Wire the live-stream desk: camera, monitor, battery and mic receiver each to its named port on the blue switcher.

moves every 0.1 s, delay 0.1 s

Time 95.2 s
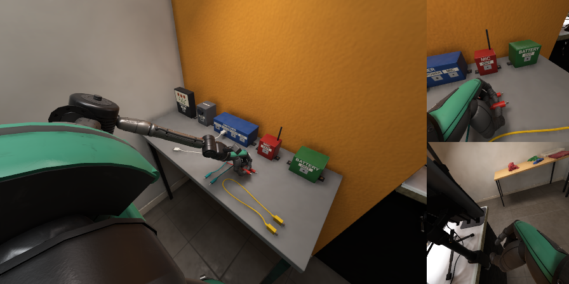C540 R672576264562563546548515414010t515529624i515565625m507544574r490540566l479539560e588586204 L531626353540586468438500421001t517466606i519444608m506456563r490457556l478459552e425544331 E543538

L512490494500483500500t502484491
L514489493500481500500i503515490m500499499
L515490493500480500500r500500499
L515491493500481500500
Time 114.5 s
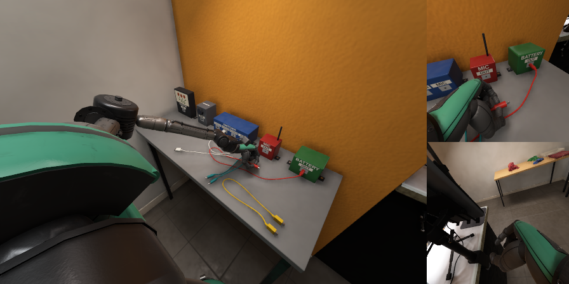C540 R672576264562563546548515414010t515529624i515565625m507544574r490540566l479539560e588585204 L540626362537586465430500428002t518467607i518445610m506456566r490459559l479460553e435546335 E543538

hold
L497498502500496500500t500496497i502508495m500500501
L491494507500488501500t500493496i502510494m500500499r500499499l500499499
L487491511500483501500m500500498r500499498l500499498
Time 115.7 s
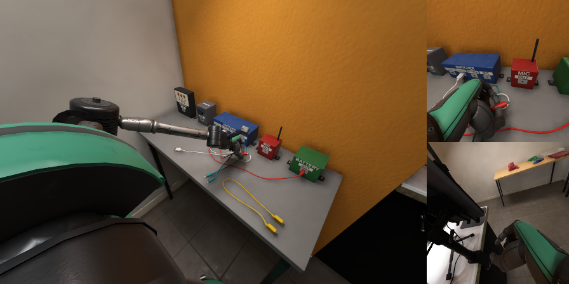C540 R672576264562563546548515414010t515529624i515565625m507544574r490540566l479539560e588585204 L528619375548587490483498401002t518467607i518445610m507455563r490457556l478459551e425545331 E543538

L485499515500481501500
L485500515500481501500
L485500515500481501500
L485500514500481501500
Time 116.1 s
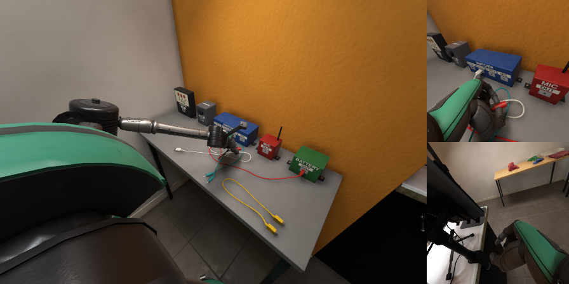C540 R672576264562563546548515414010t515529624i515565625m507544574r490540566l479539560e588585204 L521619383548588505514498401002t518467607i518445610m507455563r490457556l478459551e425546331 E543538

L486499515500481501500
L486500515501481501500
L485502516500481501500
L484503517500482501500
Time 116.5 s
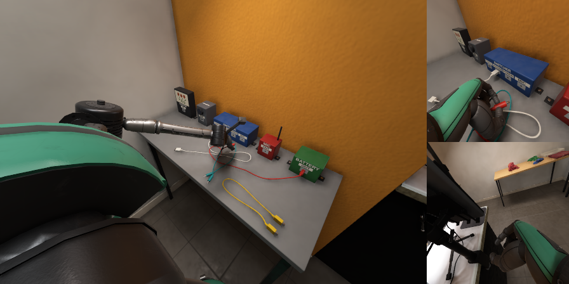C540 R672576264562563546548515414010t515529624i515565625m507544574r490540566l479539560e588585204 L515619390544588518541498409002t518467607i519445610m507455563r490457556l478459551e428548332 E543538

L483504517500482501500
L482506518500481501500
L482507518500481501500
L486506515500485501500e512503504
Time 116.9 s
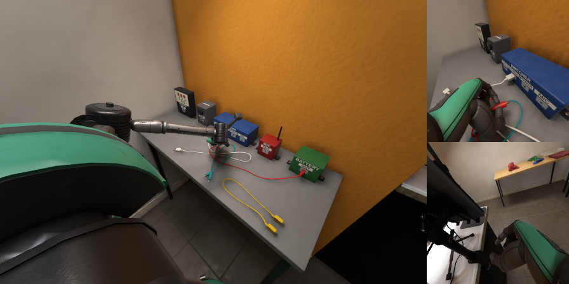C540 R672576264562563546548515414010t515529624i515565625m507544574r490540566l479539560e588585204 L508622397537589528562498421002t518467607i519445610m507455563r490457556l478459551e431550333 E543538

hold
hold
hold
hold
hold
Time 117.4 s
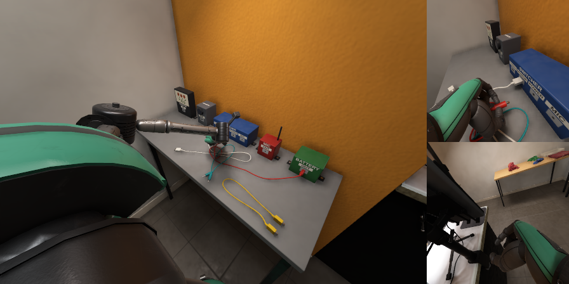C540 R672576264562563546548515414010t515529624i515565625m507544574r490540566l479539560e588585204 L506623400534589531569499428002t518467607i519445610m507455563r490457556l478459551e434550334 E543538

hold
L500500500500499500500
L505501505
L514503514500499501500
L520505520
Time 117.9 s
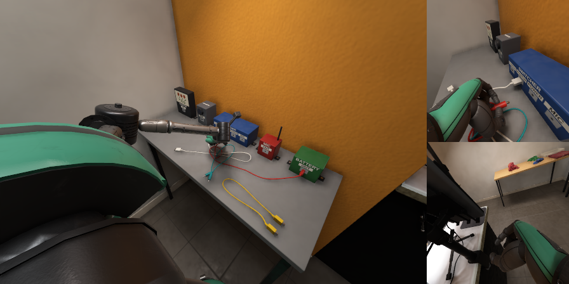C540 R672576264562563546548515414010t515529624i515565625m507544574r490540566l479539560e588586204 L508623403533589531570499429002t518467607i519445610m507455563r490457556l478459551e438552335 E543538

L521506521499499501500i502511493
L518505518499499501500t501491494i503513492
L514504514t501489493i501514491
L508503509t501488493i500515490
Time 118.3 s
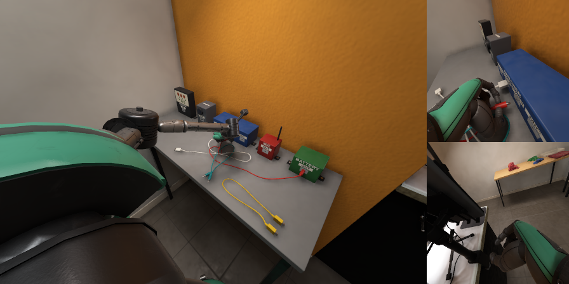C540 R672576264562563546548515414010t515529624i515565625m507544574r490540566l479539560e588585204 L516626410532590530571499429002t517467607i519445610m507455563r490457556l478459551e449555336 E543538

L503501504t502492495i502512493m500500499r500500499l500499500
Lt501493496i501510494
hold
Ll501500500
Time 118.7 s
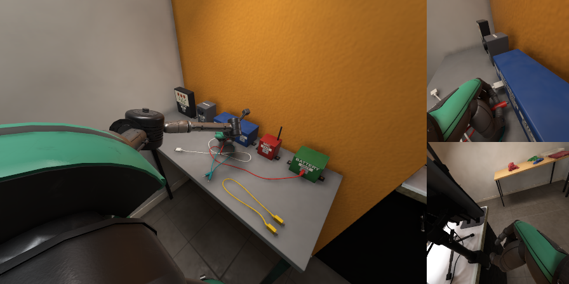C540 R672576264562563546548515414010t515529624i515565625m507544574r490540566l479539560e588585204 L517626412532590531571499429002t518467607i518446610m507455562r490457556l478458551e451556336 E543538

L501500501499500501500
L503500503497501503500
L504500504496501503500
L503499503
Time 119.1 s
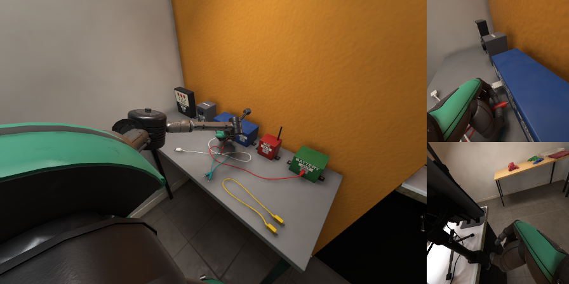C540 R672576264562563546548515414010t515529624i515565625m507544574r490540566l479539560e588585204 L518627413529592527570499429002t518467607i519446609m507455562r490457556l478458551e453556337 E543538

L502499502
L502499502
L502500502t501491494i502511493
Lt502490493i503513492
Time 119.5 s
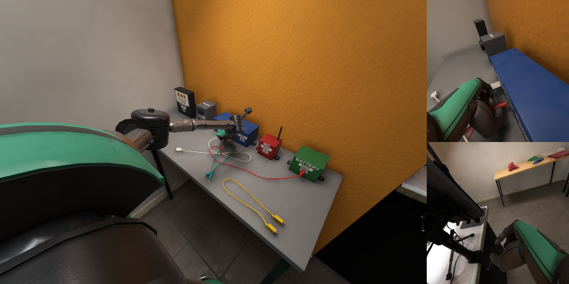C540 R672576264562563546548515414010t515529624i515565625m507544574r490540566l479539560e588586204 L518626413529592527570499429002t517467607i520445610m507455562r490457556l478458551e455556337 E543538

Lt502488493i502514491
Lt502487492i501516489
Lt503485491i504517488
hold
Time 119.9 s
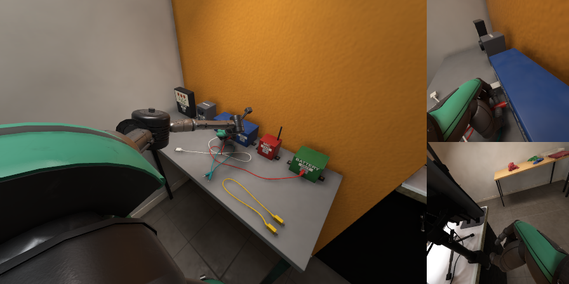C540 R672576264562563546548515414010t515529624i515565625m507544574r490540566l479539560e588586204 L518626413529592527570499429001t517467607i519445610m507455562r490457556l478458551e455556337 E543538

L502500501500499500500t503483489i504519486
L503500502500497500500t503482488
L505500503500496500500
L506500504501496500500i504520485
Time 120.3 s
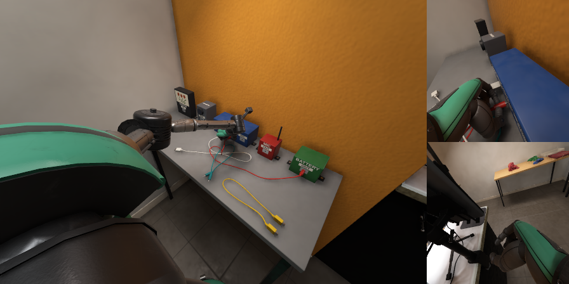C540 R672576264562563546548515414010t515529624i515565625m507544574r490540566l479539560e588586204 L519627414528592527572499431001t517466607i519445610m507455562r490457556l478458551e457557337 E543538

L506499504501497499500
L507499504502498498500
L507500505503499497500e505498500
L508500505503500497500
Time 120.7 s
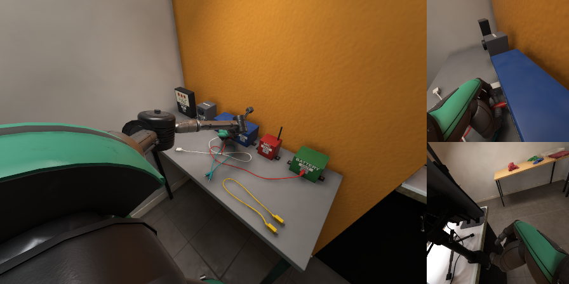C539 R672576265562563546548515414010t515529624i515565625m507544574r490540566l479539560e588586204 L520627415529591531575499434001t516466607i519445610m507455562r490457556l478458551e459557337 E543538

L508499505503500497500
hold
hold
hold
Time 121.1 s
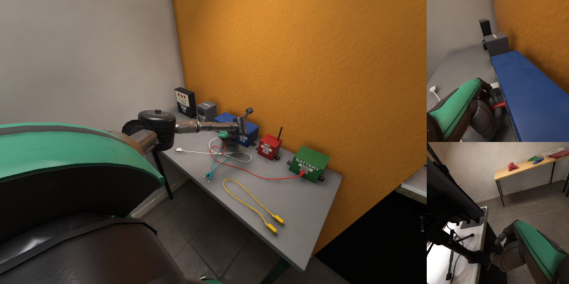C539 R672576265562563546548515414010t515529624i515565625m507544574r490540566l479539560e588586204 L521627415531589533575499434001t516466607i519445610m507455562r490457556l478458551e459557337 E543538

L502500501t503484490i504519486
L499499499t503488492i504517488
L499499499t502490494i503515490
Lt502491494i503513491
L500500499t502492495i503512492
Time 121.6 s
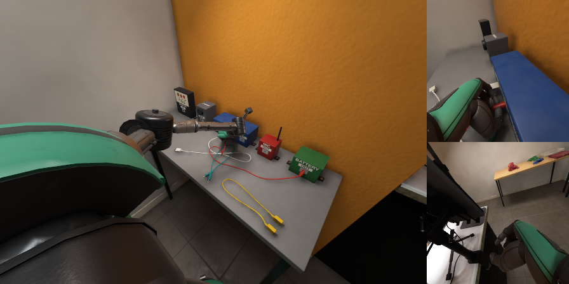C540 R672577264562563546548515414010t515529624i515565625m507544574r490540566l479539560e588586204 L520627414531589533575499434001t517466607i518445610m507455562r490457556l478458551e457557336 E543538

Lt501493496i502511493
Lt501496497i502509495
Lt500498498i500507496m500500501r500500501
Lm500501502l500501501
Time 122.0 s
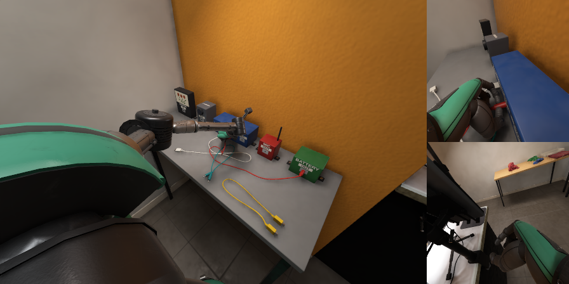C540 R672577264562563546548515414010t515529624i515565625m507544574r490540566l479539560e588586204 L520627415531589533575499434002t518467607i521445610m507455562r490457556l478458551e457557336 E543538

Lt500499499i500504498m500500501l500500501
Lt501500500i504500500m500500499r500500499l500499500
Lt501501500i504499500l500499499
Lt500502500i502498500
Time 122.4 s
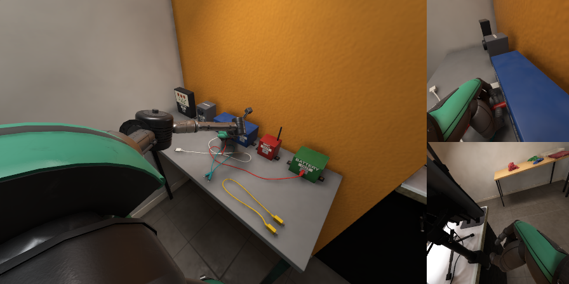C540 R672577264562563546548515414010t515529624i515565625m507544574r490540566l479539560e588586204 L520627414531589533575499434002t517467607i520445610m507455563r490457556l478458551e457557336 E543538

Lt500503500i501498500
Lt500503500i500497500m500500501r500500501l501501501
Lt500507500i499491499m500501505r500501502l501502504
Lt499504499i497492498m500502507r500502506l500501503
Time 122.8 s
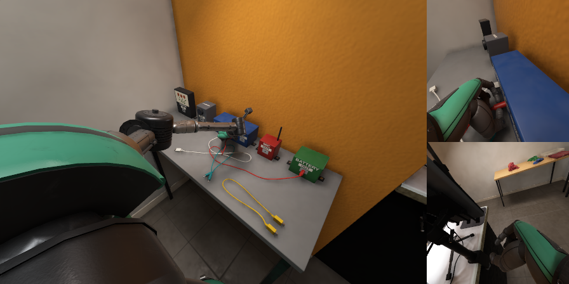C540 R672577264562563546548515414010t515529624i515565625m507544574r490540566l479539560e588586204 L520627414531589533575499434006t518470607i522442610m507455562r490457556l478458551e457557336 E543538

Lt499500499i496495498m500502508r500501503l500502505
Lt500497500m500500506r500501506l500500503
L499495499m500499504r500501505l500500503
L497488497t500499500m500499503r500501505l500500502
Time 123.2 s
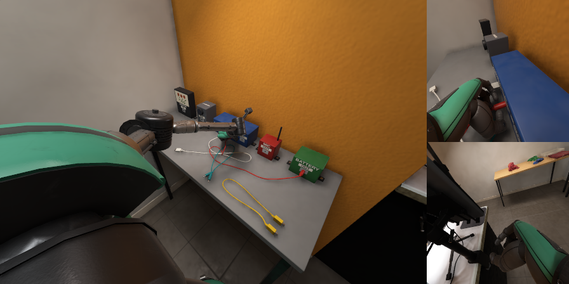C540 R672577264562563546548515414010t515529624i515565625m507544574r490540566l479539560e588586204 L520627414531589533575499434011t517472607i518435608m507457571r490459561l478460556e457557336 E543538

L491484491
L484484483l501501502
L478485477
L475485475
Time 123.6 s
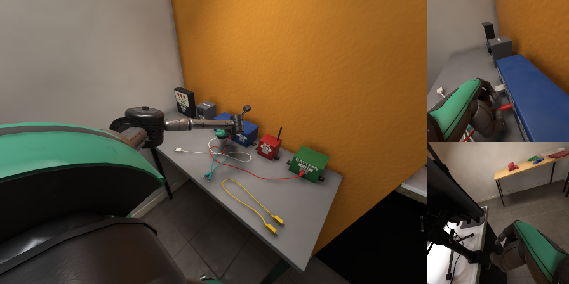C540 R672577264562563546548515414010t515529624i515565625m507544574r490540566l479539560e588586204 L515620409531589533575499434011t517471607i518435608m507456574r491460566l478460559e445553336 E543538

L480488480
L490494490
hold
hold
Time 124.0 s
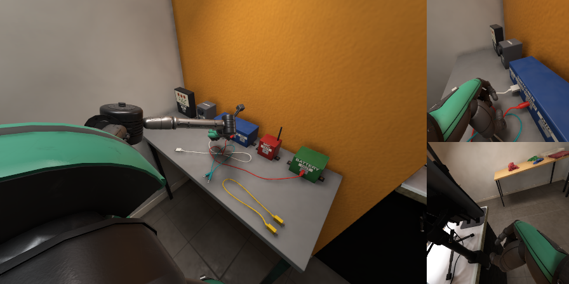C539 R672576265562563546548515414010t515529624i515565625m507544574r490540566l479539560e588586204 L508617403531589534575499434011t517471607i518435608m507456574r491460566l479461559e438551335 E543538

hold
L499498497500508500500
L497497494500516499500
L494496493499519499500
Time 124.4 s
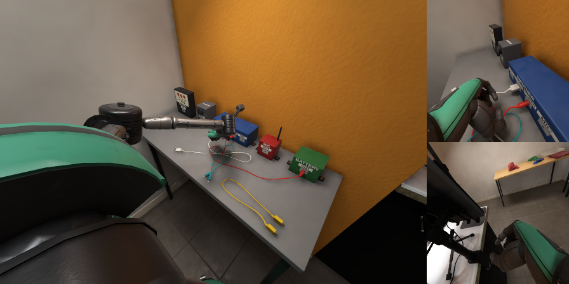C540 R672577264562563546548515414010t515529624i515565625m507544574r490540566l479539560e588586204 L508616402533589531570499428011t517471607i518435608m507456574r491460566l479461559e434549334 E543538

L495496493499519499500
L496496493500519500500
L496496493500519500500
L496497493500519499500
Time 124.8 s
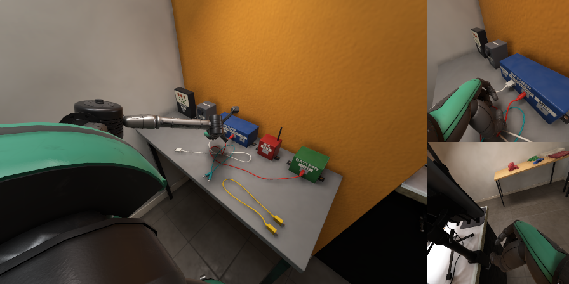C540 R672577264562563546548515414010t515529624i515565625m507544574r490540566l479539560e588586204 L507615399541589520547498412011t517471607i518435608m507456574r491460566l479461559e424545331 E543538

L496497493500520499500
L495497493500519499500
L496497493499519499500
L496498493499519499500
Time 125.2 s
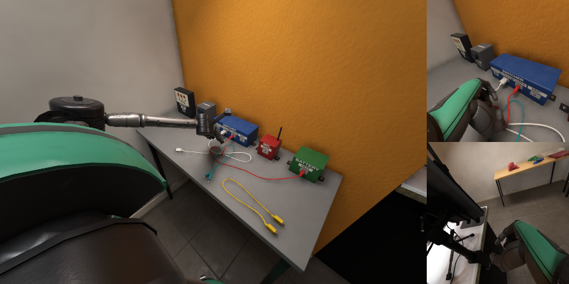C540 R672577264562563546548515414010t515529624i515565625m507544574r490540566l479539560e588586204 L505614395546588508520498402011t517471607i518435608m507456574r491460566l479461559e417542327 E543538

L496498493500519499500
L496498492500519500500
L496499492499519500500
L496499493499519499500
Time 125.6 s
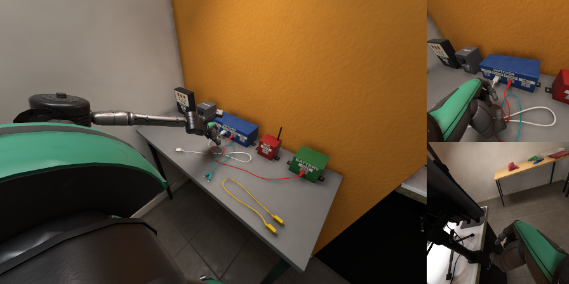C540 R672577264562563546548515414010t515529624i515565625m507544574r490540566l479539560e588586204 L504613392547588494492498400011t517471607i518435608m507456574r491460566l479461559e413539325 E543538

L496499493500519499500
L496499492500519500500
L496500492500520500500
L497499492500520499500
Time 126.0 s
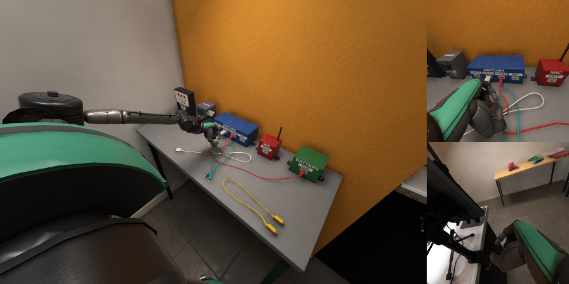C540 R672577264562563546548515414010t515529624i515565625m507544574r490540566l479539560e588586204 L502613388544588482466498406011t517471607i518435608m507456574r491460566l479461559e412538323 E543538

L497499491500519499500
L498500491499519500500
L498500491499520499500
L498499491500520499500
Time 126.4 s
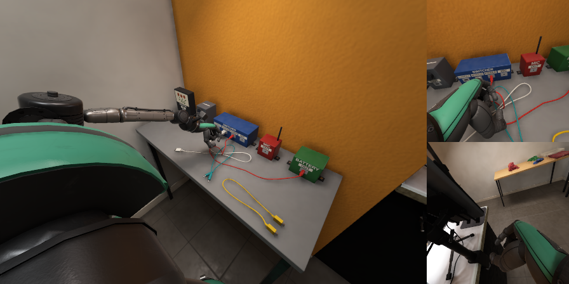C540 R672577264562563546548515414010t515529624i515565625m507544574r490540566l479539560e588586204 L501613385539588471444498417011t517471607i518435608m507456574r491460566l479461559e412538324 E543538

L497499491500520499500
L498499491500520499500
L498499491500519499500
L497500491500519500500
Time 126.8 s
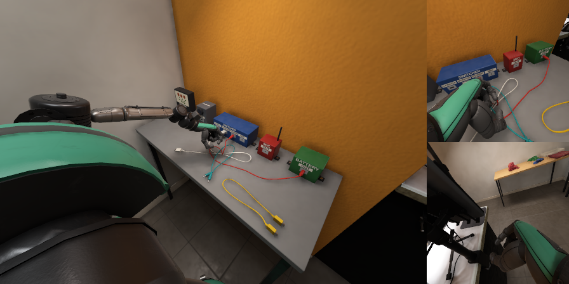C540 R672577264562563546548515414010t515529624i515565625m507544574r490540566l479539560e588586204 L499612380529587460420499439011t517471607i518435608m507456574r491460566l479461559e415541326 E543538

L497501491500519500500e511503508
L497502491499519499500
L498503491499519499500
L497506490499519500500
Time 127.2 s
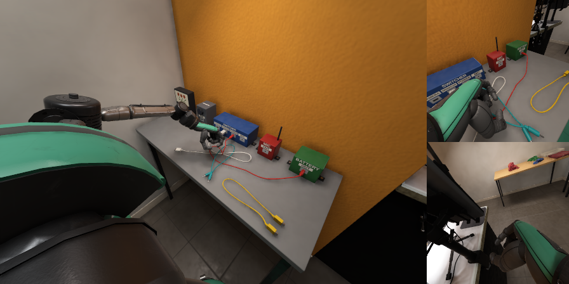C540 R672576264562563546548515414010t515529624i515565625m507544574r490540566l479539560e588586204 L497612377520587455408500460011t517471607i518435608m507456574r491460566l479461559e419542328 E543538

L497508489500519500500
L497510489500519500500
L497512489500519500500
L497513489500519500500
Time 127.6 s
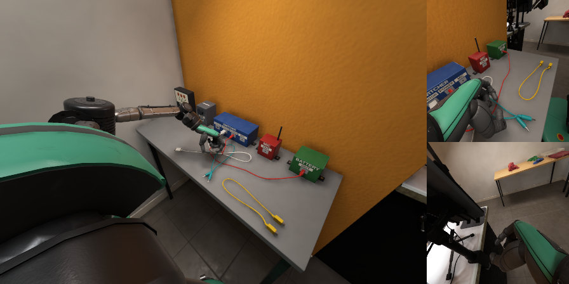C540 R672576264562563546548515414010t515529624i515565625m507544574r490540566l479539560e588585204 L496616372505587451400501491011t517471607i518435608m507456574r491460566l479461559e427546332 E543538

L497514488499519500500
L497514488499519500500
L497513489500518499500
L498508493500511499500
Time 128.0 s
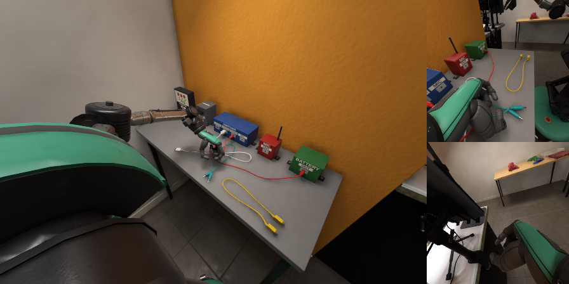C540 R672576264562563546548515414010t515529624i515565625m507544574r490540566l479539560e588585204 L494622367492587451402501519011t517471607i518435608m507456574r491460566l479461559e434550334 E543538

L499503497500504500500
hold
hold
L499505487500504500500t500497500i500503500
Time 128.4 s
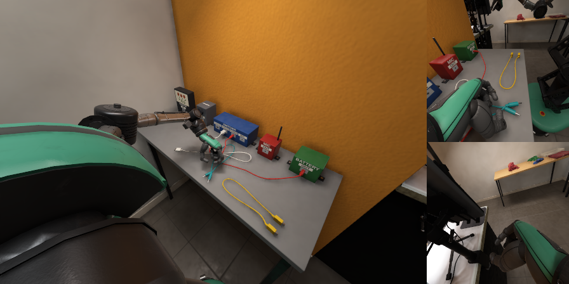C540 R672576264562563546548515414010t515529624i515565625m507544574r490540566l479539560e588585204 L493624365489587452403502525011t517471607i518435608m507456574r491460566l479461559e435551334 E543538

L498511474500509500500t501497499i500503499
L497514469500510501500t501490496i501510496m500500497r500500498l500500498
L498514472500509500500t500499499i500502499m499500500r499500500l500500501
L498514482500505500500t500494497i501507497m500500499r500500498l500500499
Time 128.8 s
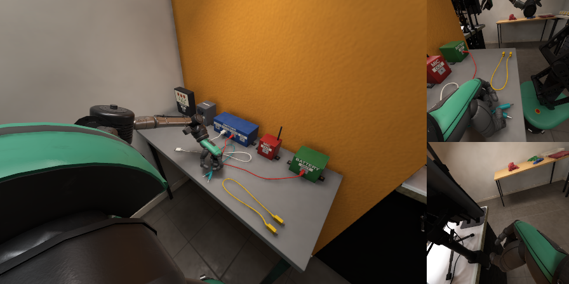C540 R672576264562563546548515414010t515529624i515565625m507544574r490540566l479539560e588585204 L492629356483587453407501536001t518465604i519441606m507456573r490460565l479461558e431551333 E543538

L499514492t499503502i499496502m500500502r500500501l500500501
L500512499t500503502i499497502
L501508503
L502505504
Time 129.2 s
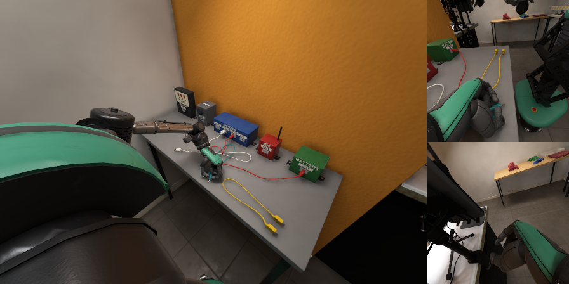C540 R672576264562563546548515414010t515529624i515565625m507544574r490540566l479539560e588585204 L492634352482587454408501539004t518467606i518439607m506456574r490460566l479461559e432553333 E543538

L501506504
L500506504t497502501
Lt495502502
Lt493502502
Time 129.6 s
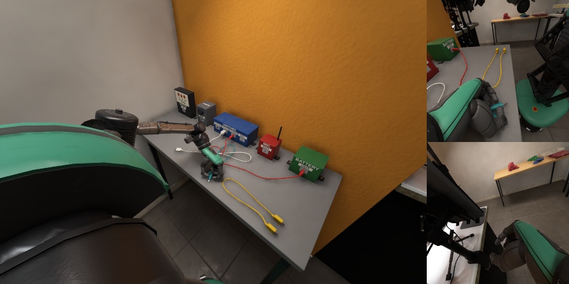C539 R672576265562563546548515414010t515529624i515565625m507544574r490540566l479539560e588586205 L492635354482587454408501538004t522467605i518439608m506456574r490460566l479461559e434554334 E543538

Lt492502502
Lt491503502
Lt491503502
Lt490503502
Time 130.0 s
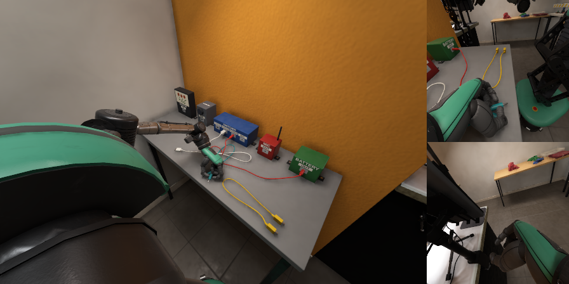C539 R672576265562563546548515414010t515529624i515565625m507544574r490540566l479539560e588586205 L492634354481587454408500538005t521467606i518439608m506456574r490460566l479461559e434554334 E543538

Lt489503502
hold
Lt489502502
Lt488502502
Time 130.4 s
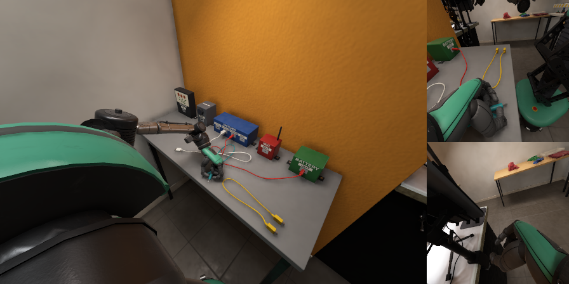C539 R672576265562563546548516414010t515529624i515565625m507544574r490540566l479539560e588586205 L492634354481587454408500538005t520468606i518439608m506456574r490460566l479461559e433554334 E543538

hold
Lt488503501
hold
Lt495500500i500502500
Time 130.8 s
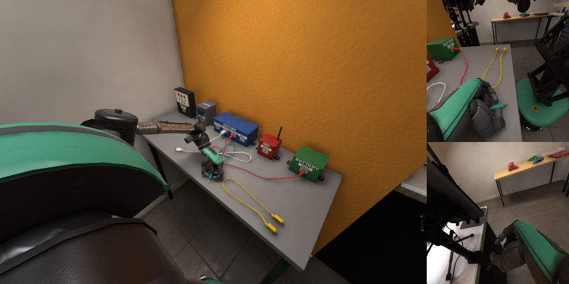C539 R672576265562563546548515414010t515529624i515565625m507544574r490540566l479539560e588586205 L492634354481587455408500538006t516469607i518439608m506456574r490460566l479461559e433554334 E543538

Lt500501500i501505500
Lt501501500
Lt501501500i501505500
Li500505500
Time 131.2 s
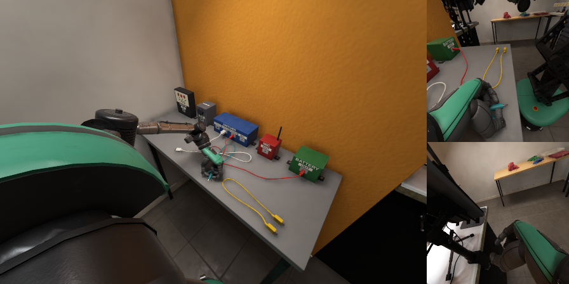C539 R672576264562563546548515414010t515529624i515565625m507544574r490540566l479539560e588586204 L492635354481587455408500538004t518469606i519443608m506456574r490460566l479461559e434554333 E543538

Li500505500
Li500502500
Lt499497500i501502499m500500499
Lt499494499i501504497m500500497r500500497l500500498
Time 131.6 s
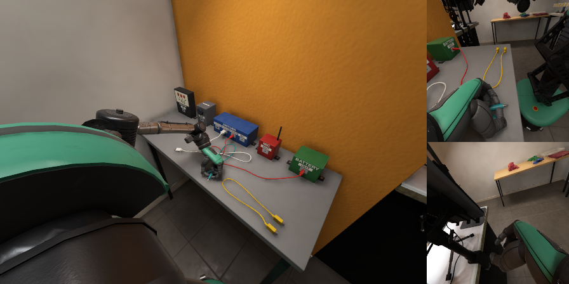C539 R672576264562563546548515414010t515529624i515565625m507544574r490540566l479539560e588585204 L492635354481587454408501539003t519469606i519446608m506456574r490460566l479461559e434554333 E543538

Lt499493498i501506496l501500497
L499503499t499493497i501507496m500500497r500500497
L499498499m500500497r500500497l501499498e501496502
L500492499m500500497r500500497l501500498
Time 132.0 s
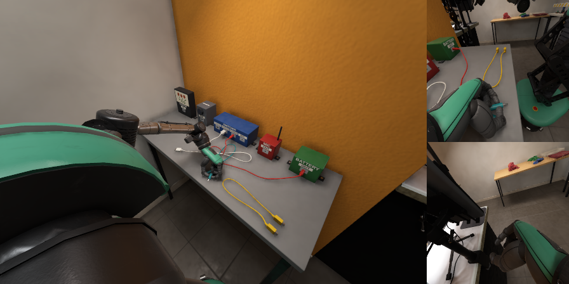C540 R672576264562563546548515414010t515529624i515565625m507544574r490540566l479539560e588585204 L492635354482587454408501539001t519467606i519445608m507456571r490460563l479461557e434553333 E543538

L500486500t499495497m500500497r500500497l500500498
L500483500t499497498i501506497m500500497r500500497l500500498
L500482500i501505498m500500497l500499498
L500484500r499499499l500499499
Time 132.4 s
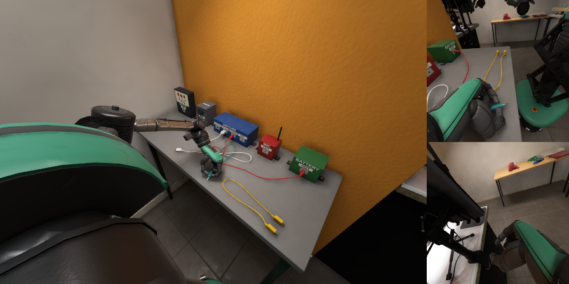C540 R672576264562563546548515414010t515529624i515565625m507544574r490540566l479539560e588586204 L492629354482587454408501539001t519466607i519445609m507456567r491460559l479460554e431551333 E543538

L500489500t499498498r499498500
Lm500500501
hold
hold
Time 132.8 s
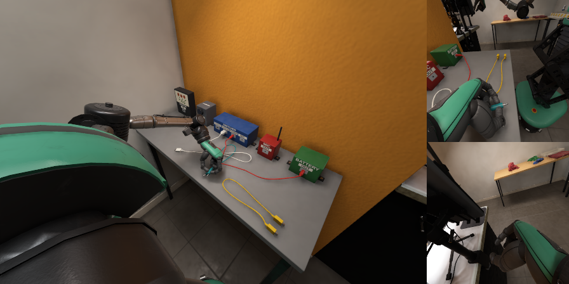C540 R672577264562563546548515414010t515529624i515565625m507544574r490540566l479539560e588586204 L492626354482587454408501539001t518466607i519445609m507456566r490458559l479459553e430549333 E543538

hold
L501498503500492500500t500497498i501506497l500500501
L503496506500484500500t500494497i501508495l501500500
L503494508500481500500t500493496i501509494m500500498r500499498l500500499
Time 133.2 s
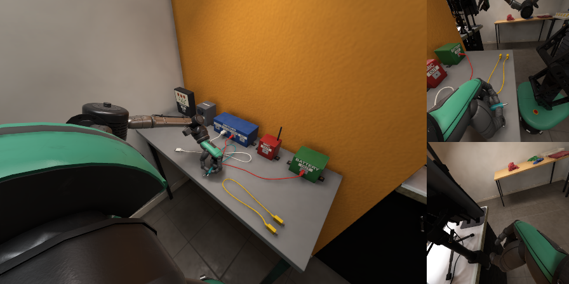C540 R672577264562563546548515414010t515529624i515565625m507544574r490540566l479539560e588586204 L493625355485587453405501532001t518466607i519445609m507456566r490458559l478459554e429549333 E543538

L503494508500481500500l500499498
L503494508500481500500i502509495m500499497r500499498
L503495507500481500500r500499498
L503495507500481500500
